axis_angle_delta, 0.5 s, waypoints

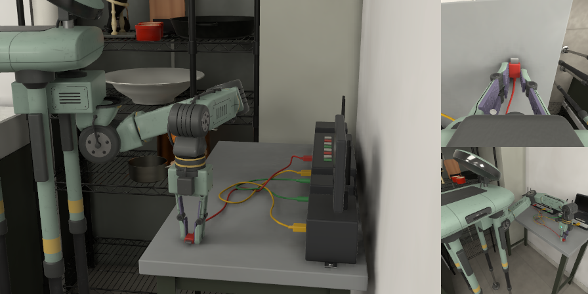R 481 -393 899, 0 0 -100, -97 24 0, 20. Base. Camera 538 -1602 1426, 1 96 -27, 100 -1 -1

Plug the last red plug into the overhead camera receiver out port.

position: 1.3 3.2 5.2; rotation: -0.09 -0.02 1.00 3.2; gripper: 0.0
base: 0.0 0.0 0.0
